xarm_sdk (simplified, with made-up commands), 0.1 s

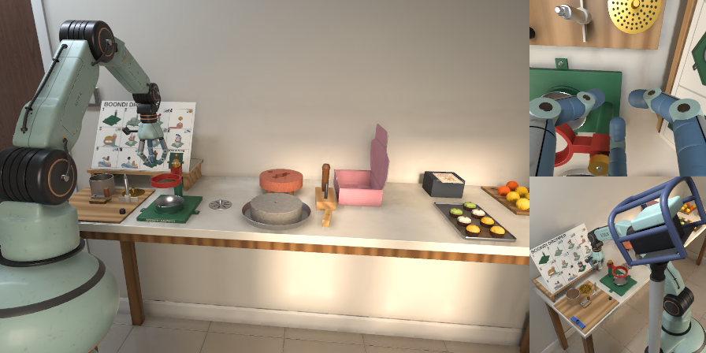R 535 96 152, 0 0 -100, 95 -30 0, 29, tips 0 -24 146, 19 11 146, -19 11 146. Base. Camera -555 -659 525, 91 26 -33, 28 -96 0
arm.set_servo_cartesian([535.0, 96.1, 152.4, 179.9, 0.0, 72.6])
arm.set_gripper_position(172)
arm.move_thumb(0.0, -24.0, 146.4)
arm.move_index(18.7, 10.7, 146.1)
arm.move_middle(-18.8, 10.6, 145.7)
base.move(0.0, 0.0, 0.0)

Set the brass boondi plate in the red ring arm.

arm.set_servo_cartesian([536.3, 126.9, 133.4, 179.9, 0.0, 81.6])
arm.set_gripper_position(180)
arm.move_thumb(0.0, -23.9, 147.0)
arm.move_index(19.9, 11.9, 147.0)
arm.move_middle(-19.7, 11.8, 146.6)
base.move(-0.1, 0.0, 0.0)
